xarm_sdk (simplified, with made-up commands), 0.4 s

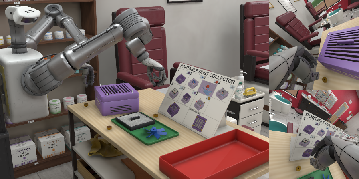R 682 -155 187, 0 0 -100, 77 -64 0, 7, tips 17 43 132, 25 65 134, 7 66 133, -11 43 68. L 456 191 140, -1 0 -100, -83 -56 0, 23, tips 16 -32 133, 25 -71 135, 7 -70 135, -11 -43 71. Base. Camera -277 -1427 669, 52 80 -31, 84 -55 -1
right.set_servo_cartesian([681.5, -154.7, 186.5, 179.9, 0.1, 50.2])
right.set_gripper_position(56)
right.move_thumb(17.5, 42.7, 131.6)
right.move_index(24.8, 65.4, 134.2)
right.move_middle(6.8, 65.9, 133.3)
right.move_ring(-10.6, 43.4, 68.5)
left.set_servo_cartesian([455.5, 190.8, 139.9, 179.8, 0.3, -56.1])
left.set_gripper_position(188)
left.move_thumb(15.5, -31.7, 133.5)
left.move_index(25.5, -71.5, 134.8)
left.move_middle(6.9, -70.1, 134.7)
left.move_ring(-10.7, -43.1, 70.8)
base.move(0.0, 0.0, 0.0)

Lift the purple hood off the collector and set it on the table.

right.set_servo_cartesian([681.9, -154.5, 193.2, 179.9, 0.0, 51.3])
right.set_gripper_position(187)
right.move_thumb(15.6, 31.2, 133.9)
right.move_index(25.3, 69.6, 134.7)
right.move_middle(6.8, 70.1, 135.1)
right.move_ring(-10.6, 43.4, 71.5)
left.set_servo_cartesian([487.8, 160.3, 178.6, 179.9, 0.2, -72.9])
left.set_gripper_position(52)
left.move_thumb(16.5, -44.6, 130.0)
left.move_index(24.5, -65.9, 133.1)
left.move_middle(6.9, -63.2, 132.2)
left.move_ring(-10.6, -42.8, 68.1)
base.move(-0.1, 0.1, 0.0)
